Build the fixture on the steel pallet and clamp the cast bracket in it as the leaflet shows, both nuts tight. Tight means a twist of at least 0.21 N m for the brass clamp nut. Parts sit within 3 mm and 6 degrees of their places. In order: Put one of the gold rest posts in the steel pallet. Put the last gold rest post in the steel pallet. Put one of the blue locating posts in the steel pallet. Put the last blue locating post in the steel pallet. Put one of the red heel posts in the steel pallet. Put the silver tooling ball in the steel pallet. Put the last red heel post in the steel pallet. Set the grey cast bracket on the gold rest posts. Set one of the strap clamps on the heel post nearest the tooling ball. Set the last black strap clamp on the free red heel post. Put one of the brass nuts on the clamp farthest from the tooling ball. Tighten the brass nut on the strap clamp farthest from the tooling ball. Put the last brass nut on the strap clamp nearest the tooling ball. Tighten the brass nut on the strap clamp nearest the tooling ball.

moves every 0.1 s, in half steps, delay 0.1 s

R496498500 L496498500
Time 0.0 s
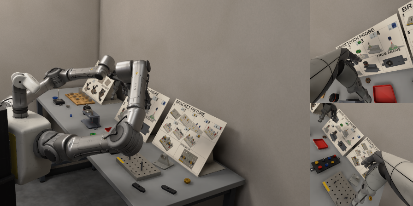C518 R485627608500600501559500580104t509490633i525612635m507613635r489613631e478625517 L458644713500600500441500420104t509510633i525388635m506387635r489387631e361624716

R496496500 L496494500
R497488498e500490500 L496488500e504492498
R498478499e500478500 L498478499e504480498
R497466498e502468501 L498466499e503468499
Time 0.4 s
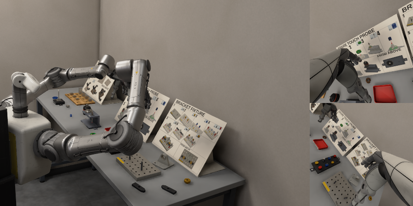C518 R485625608499600501559500580104t509490633i525612635m507613635r489613631e478623517 L458642713500600500441500420104t509510633i525388635m506387635r489387631e361622716

R496456500e500458500 L497456498e503462499
R496448500e497450501 L496448500e504456498
R496444500e495446501 L496444500e505454496
R497448498e496448500 L496446500e505454496
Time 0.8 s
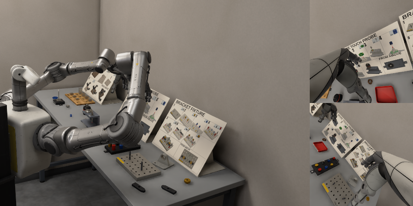C518 R485616608499600501559500580104t509490633i525612635m507613635r489613631e478616517 L458633713500600500440500420104t509510633i525388635m506387635r489387631e361615716

R498452499e497454501 L497452498e504458498
R497456501e500458500 L497460501e503462499
R497460501e502458501 L497458501e503460499
R496454500e500456500 L496456500e503458499
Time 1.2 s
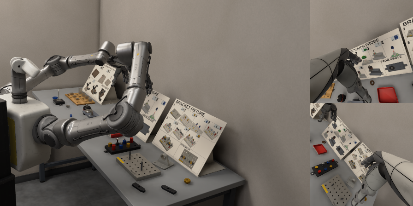C518 R485607608499600501559500580104t509490633i525612635m507613635r489613631e478606517 L458624713500600500441500420104t509510633i525388635m506387635r489387631e361605716

R497456498e500458500 L497456498e503460499
R497454498e500456500 L497456498e504460498
R496456500e500458500 L496456500e503460499
R496456500e500456500 L496456500e503460499
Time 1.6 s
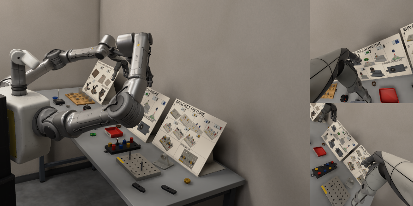C518 R485596608499600501559500580104t509490633i525612635m507613635r489613631e478595517 L458613713500600500440500420104t509510633i525388635m506387635r489387631e361594716

R496456500e500456500 L496454500e504458498
R497456498e500458500 L498456499e504458498
R497458498e500458500 L497458498e504460498
R497456498e500458500 L496458500e503462499
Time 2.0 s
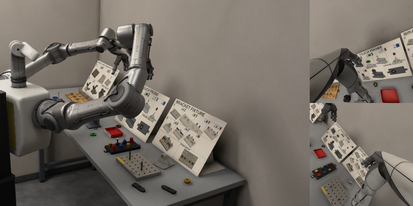C518 R485588608499600501559500580104t509490633i525612635m507613635r489613631e478586517 L458605713500600500441500420104t509510633i525388635m506387635r489387631e361585716

R496458500e500458500 L496458500e503462499
R496458500e500458500 L496458500e504462498
R496458500e500458500 L496458500e505462499
R496456500e500456500 L496454500e505460499
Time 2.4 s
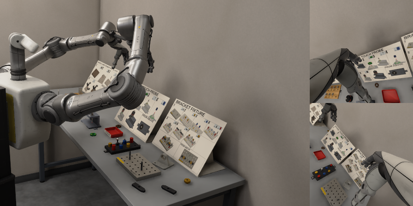C518 R485580608499600501559500580104t509490633i525612635m507613635r489613631e478580517 L458597713500600500441500420104t509510633i525388635m506387635r489387631e361579716

R496456500e502458501 L497456498e504458498
R497460498e502462501 L497462498e503460499
R497472498e506470501 L496470500e503468502
R496480500 L497482501e503482502
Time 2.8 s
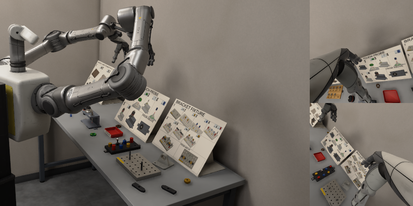C518 R485572608499600501560500580104t509490633i525612635m507613635r489613631e478570517 L458588713500600500441500420104t509510633i525388635m506387635r489387631e361569716

L497492501
hold
hold
hold
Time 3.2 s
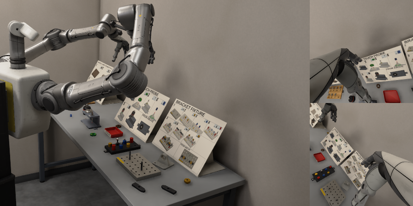C518 R485571608499600501559500580104t509490633i525612635m507613635r489613631e479569517 L458588714500600500441500420104t509510633i525388635m506387635r489387631e361568716

hold
B499499499
B497497492
R497498498 B493492481
B488486468
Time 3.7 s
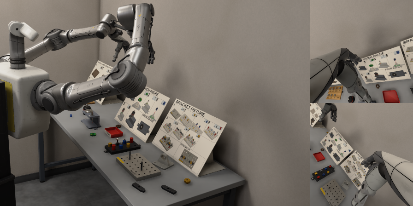C518 R485571606499600500561500579104t509490633i525612635m507613635r489613631e478569515 L460588711500600500439500421104t509510633i525388635m506387635r489387631e362568716

B482481456
B478477445
B474474436
B471471430
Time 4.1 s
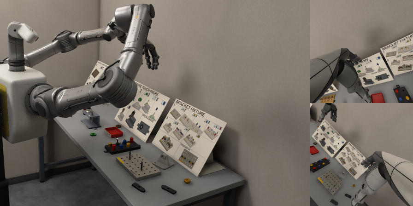C518 R489571569499600501573500569104t509490633i525612635m507613635r489613631e467570481 L480588677500600500427500431104t509510633i525388635m506387635r489387631e385567697

B469469424
B468467420
B467467419
B467468420
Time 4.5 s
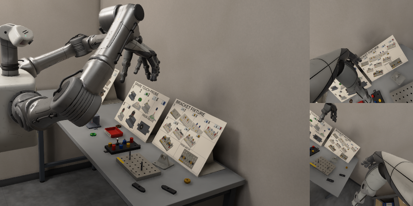C518 R483571519500600501586500551104t509490633i525612635m507613635r489613631e442569438 L499588627499600500414500449104t509510633i525388635m506387635r489387631e411568667

B468469423
B471470428
B474473435
B477477443
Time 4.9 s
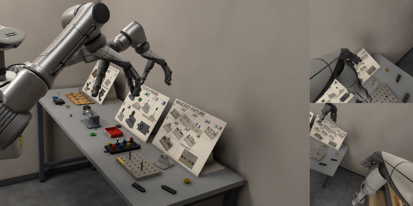C518 R467571474500600501595500532104t509490633i525612635m507613635r489613631e410568404 L505587576500600500405500468104t509510633i525388635m506387635r489387631e428568635

B481481454
B487485465
B492491478
B496496490
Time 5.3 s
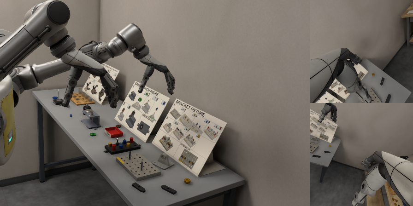C518 R456571453500600501598500521104t509490633i525612635m507613635r489613631e392568390 L505587550500600501402500479104t509510633i525388635m507387635r489387631e434568618

hold
hold
hold
hold
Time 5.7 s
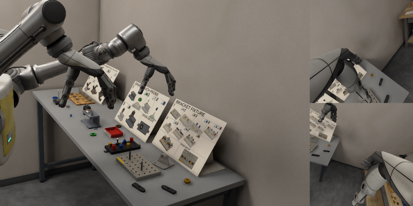C518 R456571454500600501598500521104t509490633i525612635m507613635r489613631e391568389 L505588551500600500402500479104t509510633i525388635m506387635r489387631e434568617

hold
hold
hold
hold
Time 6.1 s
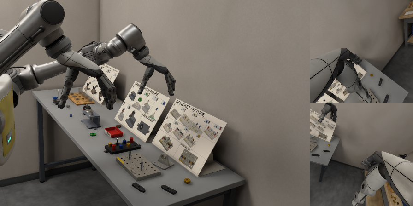C518 R456571453500600501598500521104t509490633i525612635m507613635r489613631e391569389 L505588550500600500402500479104t509510633i525388635m506387635r489387631e434568616

hold
L496498500r500509501
Lr499540495
Li501500500r500566467
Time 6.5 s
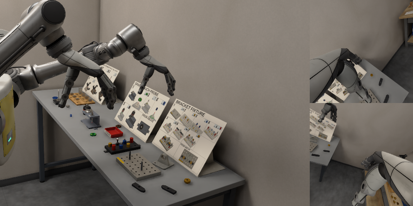C518 R456571453500600501598500521104t509490633i525612635m507613635r489613631e391569389 L505588550500600500402500479104t509510633i525388635m506387635r489393632e434568617

Lr500555446
Lr502526452
R496498502 Lr501503474
Lr501500491
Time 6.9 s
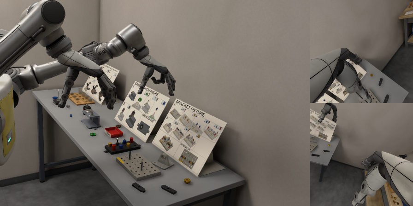C518 R456571453500600501598500521104t509490633i525612635m507613635r489613631e391569389 L505588550500600500402500479104t509510633i526388635m506387635r489457576e434568617

Lr500500495
L494504515t501495501i500504501m500503500r500500498
L489516540t501491501i500508501m500507500
L482532568500502500500t502489500i500510500m500510500
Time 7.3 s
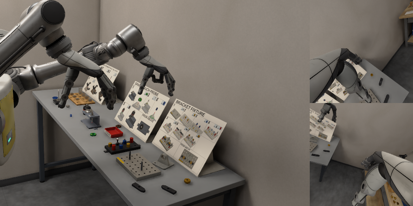C518 R456571453500600501598500521104t509490633i525612635m507613635r489613631e391569389 L505589552500600500402500479101t509507634i526390636m506389635r489457572e434568617

L475542587t502490500i500510500m500511500
L473548595500504500500t502491500i500509500m500511500
L473550595t502491500i500510500m500511500
L474552593499502502500t502490500i500510500m500510500e461538584
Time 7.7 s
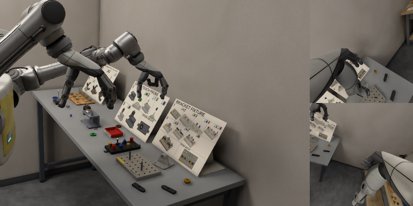C518 R456571453500600501598500521104t509490633i525612635m507613635r489613631e391569389 L499599572501600500402501481071t512492634i526405636m506405635r489457572e427577639

L475552592499502502500t502489500i500510500m500510500e457536579
L475552592t502490500i500510500m500511500e450536578
L474554593500504500500t502491500i500510499m500511500
L474556593t501491500i500510499m500511500
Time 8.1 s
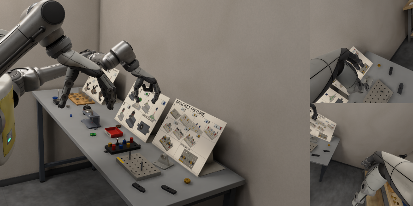C518 R456571453500600501598500521104t509490633i525612635m507613635r489613631e391569389 L495609588500600500402500482048t513481634i526417636m506417635r489457572e420583652

L476556593t501491500i500510500m500511500
L476558590501502503500t501492500i500504500m500505500
L476560590t500498500i500504500m500504500
L477560588500502500500t500497500i500503500
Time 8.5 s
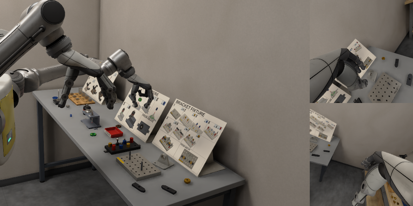C518 R456571453500600501598500521104t509490633i525612635m507613635r489613631e391569389 L490621607500600500401500485028t515471634i526427635m506428635r489457572e407591666

L477562588500502500500t500498499i500502500m500503499r500500499e430526550
L475564587500504500500t501487497i499506499m500507498r500500497e432522542
L474564584t500499500i500501500m501500500r500500499e431522539
L475568583500502500500t500496499i500503499m500502499e434522534
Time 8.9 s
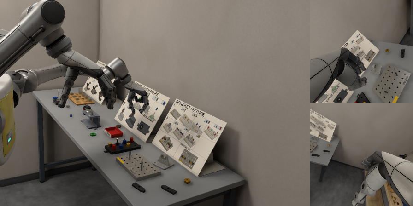C518 R456571453500600501598500521104t509490633i525612635m507613635r489613631e391569389 L486635625500600500401500487015t516464633i525432635m506433634r489457570e392596676

L478570582500502500500t499505502i500498501m500496501r500500502
L479572580500502500500m500498501
L478574578498502499500
L479578573
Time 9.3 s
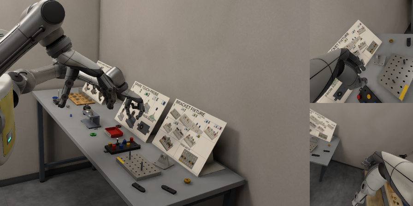C518 R456571453500600501598500521104t509490633i525612635m507613635r489613631e391569389 L481652643500600500401500489022t515468634i525430636m507430635r489457572e376602683

L481580570500502500500
L482584563
L483590557501504498500
L485594549
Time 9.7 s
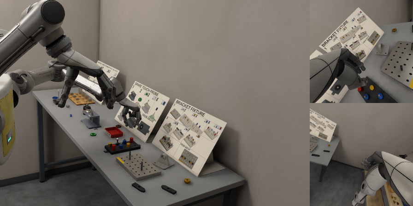C518 R456571453500600501598500521104t509490633i525612635m507613635r489613631e391569389 L478667655499600500401499490022t515469634i525430636m507430635r489457572e370606685

L487594539500502500500
L491582523500502500500e499536497
L496564511e505530496
L498538503
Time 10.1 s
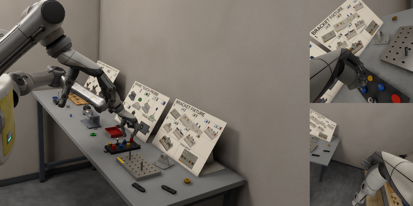C518 R456571454500600501598500521104t509490633i525612635m507613635r489613631e391569389 L476687663499600500400499492022t515469634i525430636m507430635r489457572e367615685

L498516499
hold
hold
hold
L497498501
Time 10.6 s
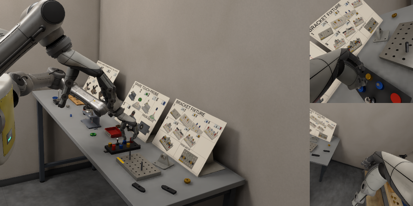C518 R456571453500600501598500521104t509490633i525612635m507613635r489613631e391569389 L476689663500600500400500492022t515469634i525430636m507430635r489457572e367616684

hold
L496496500
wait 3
L500512496
L501526491
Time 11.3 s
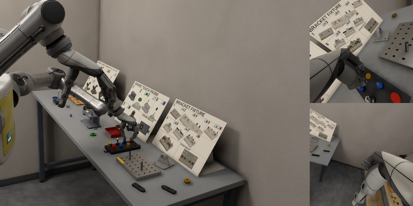C518 R456571453500600501598500521104t509490633i525612635m507613635r489613631e391569389 L475689663500600500400500492022t515469634i525430636m507430635r489457572e367616685

L500532493
L499528497
L498516499
hold
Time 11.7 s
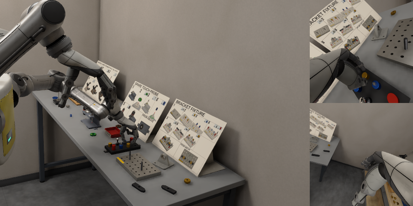C518 R456571453500600501598500521104t509490633i525612635m507613635r489613631e391569389 L476695661500600500400500492022t515469634i525430636m507430635r489457572e368620684

hold
hold
L497502501501502498500t501495500i500505500m500504500
L497506501t501494500i500506500m500505500
Lt501494500i500507500m500505500
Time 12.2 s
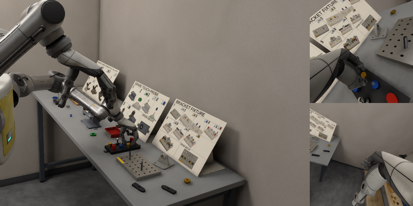C518 R456571453500600501598500521104t509490633i525612635m507613635r489613631e391569389 L476696661500600500400500493021t516468635i525431636m507431636r489457572e368621684

Lt500499500i500502500m500505500
Li500501499m500505500
Lt501497499i500504499m500501500
Lt501490497i499507498m500502498r500500499
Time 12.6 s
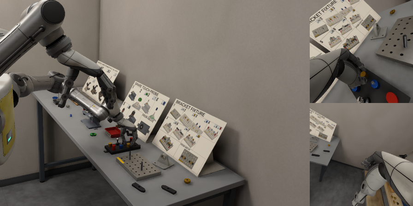C518 R456571453500600501598500521104t509490633i525612635m507613635r489613631e391569389 L476696661500600500400500493014t516466635i526434636m507437636r489457572e368621684

Lt502485496i499509498m500504497r500500497
Lt502486496
L500494500t501486496r500500497
L500478500t501486496r500500497
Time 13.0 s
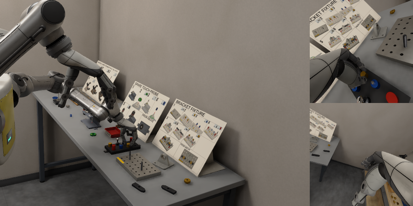C518 R456571453500600501598500521104t509490633i525612635m507613635r489613631e391569389 L476696661500600500400500493012t516464635i527436636m507437635r489456569e368621684

L500458496t501486496i498509497m499505498r500500497
L506442469498502499500t501486496r500500497
L514436436498506499500t501486496r500499497
L522448411500506500500t502485496i498510497r500499497
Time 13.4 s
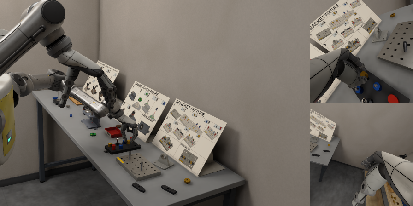C518 R456571454500600501598500521104t509490633i525612635m507613635r489613631e391569389 L477689659501600500400501493011t516464635i527436636m506437635r489456565e368618684

L526464399500506500500t502484495i497511496m500505498r500499497e557508482
L529478394500506500500t502483494
L530486392500508500500t502483495r500499498
L528492391500508500500t502483495i498512496
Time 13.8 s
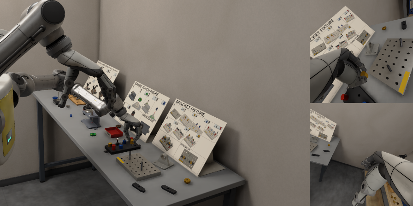C518 R456571453500600501598500521104t509490633i525612635m507613635r489613631e391569389 L483681637501600500400501498011t516463634i526435636m506438635r489455562e381621680

L527496393500506500500t502484495r500498499
L527504393500506500500t502483495e572530456
L526512395500506500500t502483495e569530452
L522526414500506500500t502483494
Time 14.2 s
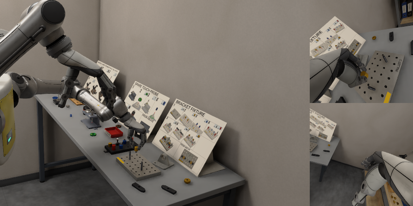C518 R456571453500600501598500521104t509490633i525612635m507613635r489613631e391569389 L489681617501600500400501503010t516463635i527435636m506438635r489453560e392625673

L515538437498506499500t502484494
L506542469t501484494
L499536490t501484495
L496522502t501484495
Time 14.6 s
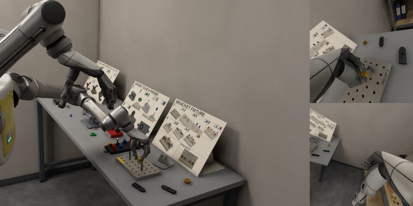C518 R456571453500600501598500521104t509490633i525612635m507613635r489613631e391569389 L493689603500600500400500506010t516463634i527435636m506438635r489453560e401634665

Lt501484495
Lt501484495
Lt501484495
L497498501t502484494i497513495
